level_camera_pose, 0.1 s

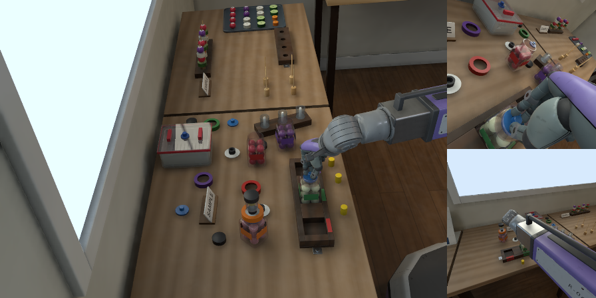R 158 950 1022, -2 100 -4, -41 3 91, 6, tips 14 37 122, 24 58 122, 6 58 122, -8 29 64, -17 32 57. Base. Camera 1071, -5 64 77, 100 9 0
R539738506498600496459503591006t500500500i500500500m500500500r500500500l500500500 B500500500

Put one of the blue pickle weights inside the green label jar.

R539737506498600496459503591000t501507497i499496499m500497499r500500499l501499501
